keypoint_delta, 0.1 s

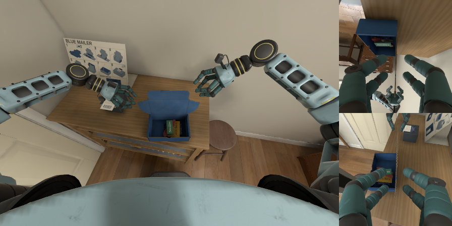R 127 351 343, -76 65 -3, -4 0 100, 28, tips 19 -23 130, 19 21 130, -19 22 130, -19 -21 130. L -183 435 341, 75 67 -2, 0 4 100, 30, tips 19 23 132, 19 -23 131, -19 -23 131, -19 22 131. Base. Head 0 58. Camera 1425, 0 85 53, 100 0 0

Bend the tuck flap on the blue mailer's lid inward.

R495502503493491496497496505t500499501i500502501m500502501r500498501 L500500500500500505500500496t500500500i500500500m500500500r500500500 B500500500
